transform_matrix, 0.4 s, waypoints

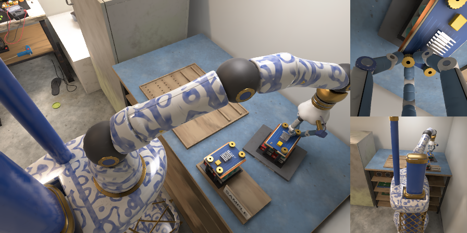R 634 -245 961, 0 0 -100, -21 98 0, 16, tips 0 -17 146, 14 8 146, -12 8 146. Base. Camera 16 -317 1597, 38 48 -79, 79 -61 2
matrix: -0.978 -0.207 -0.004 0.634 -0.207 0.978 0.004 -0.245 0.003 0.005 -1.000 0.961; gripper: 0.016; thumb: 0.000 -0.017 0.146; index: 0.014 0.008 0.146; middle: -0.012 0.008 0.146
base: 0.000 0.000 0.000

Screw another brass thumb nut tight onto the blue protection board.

matrix: -0.755 0.656 -0.008 0.637 0.656 0.755 0.007 -0.249 0.010 0.000 -1.000 0.960; gripper: 0.001; thumb: 0.000 -0.009 0.142; index: 0.003 0.001 0.141; middle: -0.005 0.001 0.142
